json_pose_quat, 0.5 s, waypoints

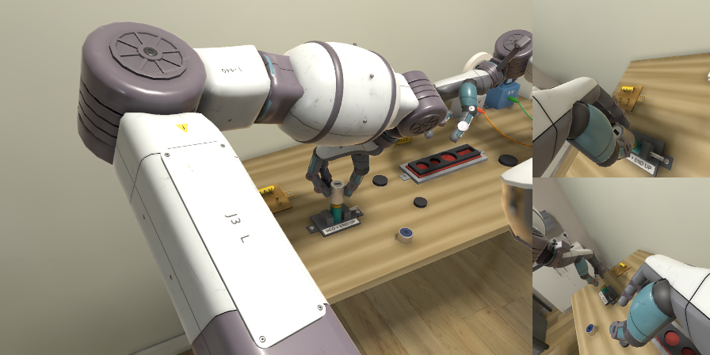R 636 -369 161, -52 63 -58, 78 63 -3, 17, tips 21 32 153, 23 84 155, 9 55 93. L 657 -109 102, 0 0 -100, -74 -68 0, 19, tips 22 -37 153, 34 -76 154, 8 -78 154. Base. Camera 152 292 643, 71 -33 -62, -46 -88 -6
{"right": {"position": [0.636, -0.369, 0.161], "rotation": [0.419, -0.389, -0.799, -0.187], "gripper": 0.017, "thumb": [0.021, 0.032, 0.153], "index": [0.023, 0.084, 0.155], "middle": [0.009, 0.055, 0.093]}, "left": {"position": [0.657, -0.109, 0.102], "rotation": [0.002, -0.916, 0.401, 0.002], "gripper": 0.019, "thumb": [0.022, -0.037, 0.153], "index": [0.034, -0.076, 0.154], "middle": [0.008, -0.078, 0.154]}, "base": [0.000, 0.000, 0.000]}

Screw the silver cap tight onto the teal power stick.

{"right": {"position": [0.636, -0.369, 0.160], "index": [0.023, 0.085, 0.155]}, "left": {"position": [0.657, -0.109, 0.095], "rotation": [0.004, -0.916, 0.401, 0.001], "gripper": 0.005, "thumb": [0.024, -0.056, 0.148], "index": [0.032, -0.066, 0.151], "middle": [0.008, -0.069, 0.150]}}
